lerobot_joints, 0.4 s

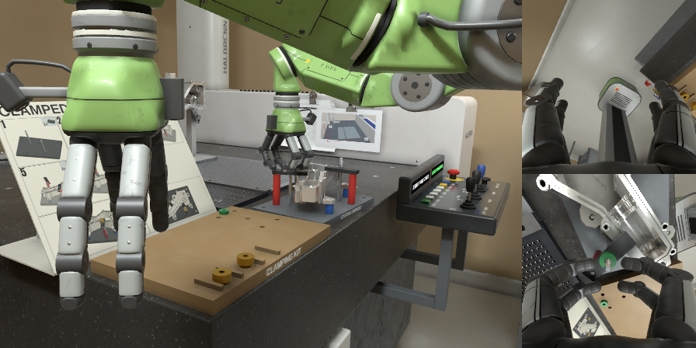R joints 12 9 39 58 131 133 -35, 550 -299 950, 0 0 -100, -89 45 0, 31, tips 18 -24 131, 18 23 130, -18 19 130, -18 -19 130. L joints 31 -26 85 52 123 144 -148, 415 396 1025, 0 0 -100, 49 -87 0, 126, tips 18 74 147, 18 -74 147, -18 -74 147, -18 74 147. Torso joints 823. Base. Camera 174 664 1157, 40 -89 -20, -91 -42 2
{"right_j1.pos": 12.4, "right_j2.pos": 9.0, "right_j3.pos": 38.8, "right_j4.pos": 57.6, "right_j5.pos": 131.0, "right_j6.pos": 133.4, "right_j7.pos": -35.1, "right_grip.pos": 25, "right_thumb_x.pos": 18.2, "right_thumb_y.pos": -23.8, "right_thumb_z.pos": 130.7, "right_index_x.pos": 18.4, "right_index_y.pos": 23.3, "right_index_z.pos": 130.5, "right_middle_x.pos": -18.4, "right_middle_y.pos": 19.3, "right_middle_z.pos": 129.6, "right_ring_x.pos": -18.4, "right_ring_y.pos": -19.2, "right_ring_z.pos": 129.6, "left_j1.pos": 30.9, "left_j2.pos": -26.1, "left_j3.pos": 85.1, "left_j4.pos": 51.7, "left_j5.pos": 123.4, "left_j6.pos": 143.5, "left_j7.pos": -147.9, "left_grip.pos": 100, "left_thumb_x.pos": 18.4, "left_thumb_y.pos": 74.0, "left_thumb_z.pos": 146.6, "left_index_x.pos": 18.4, "left_index_y.pos": -74.1, "left_index_z.pos": 146.5, "left_middle_x.pos": -18.4, "left_middle_y.pos": -74.1, "left_middle_z.pos": 146.5, "left_ring_x.pos": -18.4, "left_ring_y.pos": 74.1, "left_ring_z.pos": 146.5, "t1.pos": 822.8, "forward.pos": 0.0, "left.pos": 0.0, "turn_left.pos": 0.0}

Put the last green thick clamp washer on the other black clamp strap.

{"right_j1.pos": 5.4, "right_j2.pos": 16.7, "right_j3.pos": 32.8, "right_j4.pos": 53.3, "right_j5.pos": 133.9, "right_j6.pos": 129.0, "right_j7.pos": -29.4, "right_grip.pos": 23, "right_thumb_x.pos": 18.2, "right_thumb_y.pos": -23.2, "right_thumb_z.pos": 131.3, "right_index_x.pos": 18.4, "right_index_y.pos": 22.3, "right_index_z.pos": 130.4, "right_middle_x.pos": -18.4, "right_middle_y.pos": 22.4, "right_middle_z.pos": 129.9, "right_ring_x.pos": -18.4, "right_ring_y.pos": -22.2, "right_ring_z.pos": 129.8, "left_j1.pos": 30.9, "left_j2.pos": -25.9, "left_j3.pos": 85.0, "left_j4.pos": 51.6, "left_j5.pos": 123.4, "left_j6.pos": 143.5, "left_j7.pos": -147.8, "left_grip.pos": 100, "left_thumb_x.pos": 18.4, "left_thumb_y.pos": 74.0, "left_thumb_z.pos": 146.6, "left_index_x.pos": 18.4, "left_index_y.pos": -74.1, "left_index_z.pos": 146.5, "left_middle_x.pos": -18.4, "left_middle_y.pos": -74.1, "left_middle_z.pos": 146.5, "left_ring_x.pos": -18.4, "left_ring_y.pos": 74.1, "left_ring_z.pos": 146.5, "t1.pos": 822.8, "forward.pos": 0.0, "left.pos": 0.1, "turn_left.pos": 0.0}
